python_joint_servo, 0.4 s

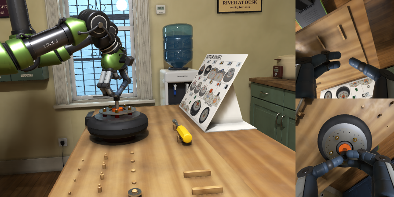R joints -26 -3 114 14 -74 159, 445 -12 150, 0 0 -100, -67 -74 0, 7, tips 0 -12 129, 12 12 131, -12 12 131. L joints 13 -4 119 -28 -86 -138, 444 360 168, 0 0 -100, 49 87 0, 16, tips 0 17 129, 12 -16 131, -12 -16 131. Torso joints 778. Base. Camera 486 -800 284, 7 98 -18, 100 -8 -4
right.servo_j([-0.460, -0.051, 1.996, 0.244, -1.284, 2.781])
right.gripper.move(0.007)
right.move_thumb(0.000, -0.012, 0.129)
right.move_index(0.012, 0.012, 0.131)
right.move_middle(-0.012, 0.012, 0.131)
left.servo_j([0.232, -0.076, 2.078, -0.490, -1.494, -2.411])
left.gripper.move(0.016)
left.move_thumb(0.000, 0.017, 0.129)
left.move_index(0.012, -0.016, 0.131)
left.move_middle(-0.012, -0.016, 0.131)
torso.move(0.778)
base.move(0.000, 0.000, 0.000)

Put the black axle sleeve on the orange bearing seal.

right.servo_j([-0.461, -0.056, 1.983, 0.245, -1.266, 2.776])
right.gripper.move(0.000)
right.move_thumb(0.000, -0.008, 0.127)
right.move_index(0.012, 0.009, 0.130)
right.move_middle(-0.012, 0.009, 0.130)
left.move_middle(-0.012, -0.015, 0.131)
